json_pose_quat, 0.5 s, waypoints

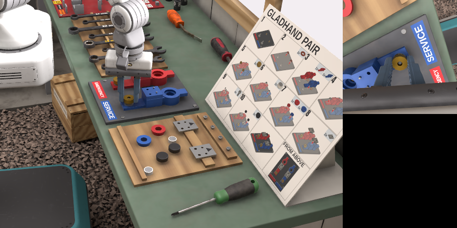R 355 -332 42, 0 0 -100, -97 23 0, 25. Base. Camera 193 -1447 775, 20 80 -57, 98 -20 5
{"arm": {"position": [0.355, -0.332, 0.042], "rotation": [0.001, -0.620, 0.785, -0.001], "gripper": 0.025}, "base": [0.000, 0.000, 0.000]}

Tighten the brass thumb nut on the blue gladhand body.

{"arm": {"position": [0.354, -0.331, 0.042], "rotation": [0.002, -0.074, 0.997, 0.000], "gripper": 0.020}}
